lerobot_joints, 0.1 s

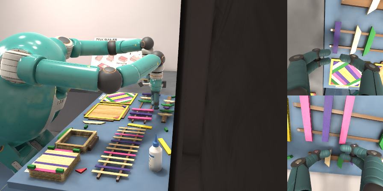R joints 104 31 -61 69 78 -97 -32, 585 -21 839, 0 1 -100, 0 100 1, 20, tips 0 -19 130, 12 19 131, -12 18 131. L joints 90 64 -49 94 -96 101 -50, 549 241 871, 0 0 -100, -14 -99 0, 20, tips 0 19 129, 12 -18 131, -12 -18 131. Torso joints 387. Base. Camera 522 -1040 1272, 1 94 -34, 100 -1 0
{"right_j1.pos": 103.7, "right_j2.pos": 31.2, "right_j3.pos": -60.6, "right_j4.pos": 69.5, "right_j5.pos": 78.3, "right_j6.pos": -96.8, "right_j7.pos": -31.5, "right_grip.pos": 16, "right_thumb_x.pos": 0.0, "right_thumb_y.pos": -19.0, "right_thumb_z.pos": 129.8, "right_index_x.pos": 11.5, "right_index_y.pos": 18.5, "right_index_z.pos": 130.7, "right_middle_x.pos": -11.5, "right_middle_y.pos": 18.3, "right_middle_z.pos": 130.8, "left_j1.pos": 89.6, "left_j2.pos": 63.9, "left_j3.pos": -48.6, "left_j4.pos": 94.2, "left_j5.pos": -95.7, "left_j6.pos": 101.3, "left_j7.pos": -49.8, "left_grip.pos": 16, "left_thumb_x.pos": 0.0, "left_thumb_y.pos": 19.0, "left_thumb_z.pos": 129.1, "left_index_x.pos": 11.5, "left_index_y.pos": -17.9, "left_index_z.pos": 130.6, "left_middle_x.pos": -11.5, "left_middle_y.pos": -17.9, "left_middle_z.pos": 130.6, "t1.pos": 386.9, "forward.pos": 0.0, "left.pos": 0.0, "turn_left.pos": 0.0}

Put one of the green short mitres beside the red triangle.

{"right_j1.pos": 106.8, "right_j2.pos": 24.5, "right_j3.pos": -60.8, "right_j4.pos": 52.8, "right_j5.pos": 76.1, "right_j6.pos": -94.1, "right_j7.pos": -33.1, "right_grip.pos": 16, "right_thumb_x.pos": 0.0, "right_thumb_y.pos": -19.4, "right_thumb_z.pos": 129.8, "right_index_x.pos": 11.5, "right_index_y.pos": 18.6, "right_index_z.pos": 130.6, "right_middle_x.pos": -11.5, "right_middle_y.pos": 18.5, "right_middle_z.pos": 130.7, "left_j1.pos": 89.6, "left_j2.pos": 63.9, "left_j3.pos": -48.5, "left_j4.pos": 94.3, "left_j5.pos": -95.6, "left_j6.pos": 101.2, "left_j7.pos": -49.7, "left_grip.pos": 16, "left_thumb_x.pos": 0.0, "left_thumb_y.pos": 19.7, "left_thumb_z.pos": 129.2, "left_index_x.pos": 11.5, "left_index_y.pos": -17.7, "left_index_z.pos": 130.9, "left_middle_x.pos": -11.5, "left_middle_y.pos": -17.7, "left_middle_z.pos": 130.9, "t1.pos": 386.9, "forward.pos": -0.1, "left.pos": -0.1, "turn_left.pos": 0.0}
